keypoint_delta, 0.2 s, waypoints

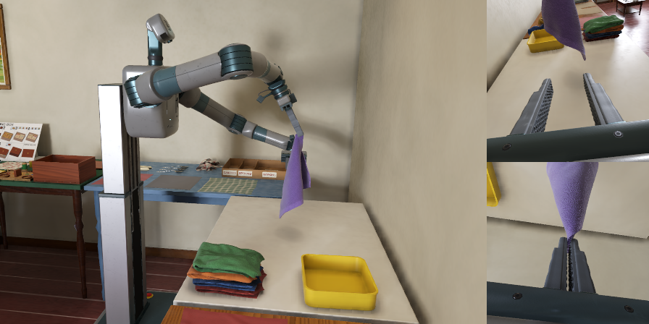R 233 248 1635, 46 89 -3, 11 -3 99, 4. L 254 478 1924, -10 31 -95, -99 0 10, 48. Base. Camera 1472, 0 22 98, 100 -2 0

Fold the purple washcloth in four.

R500512489531483511527481521 L510499497505501499496501500 B500500500
